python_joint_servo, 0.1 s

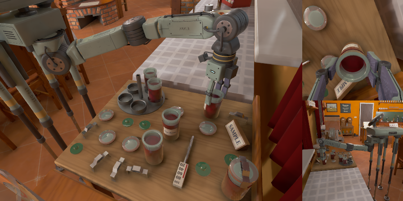R joints -32 104 87 53 -99 -101 8, 882 59 94, 0 0 -100, 49 87 0, 57. Torso joints 541. Base. Camera 888 -457 504, -34 67 -66, 91 40 -7
arm.servo_j([-0.562, 1.809, 1.511, 0.916, -1.725, -1.759, 0.132])
arm.gripper.move(0.057)
torso.move(0.541)
base.move(0.000, 0.000, 0.000)

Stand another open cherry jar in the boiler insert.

arm.servo_j([-0.559, 1.826, 1.509, 0.906, -1.736, -1.772, 0.137])
arm.gripper.move(0.052)
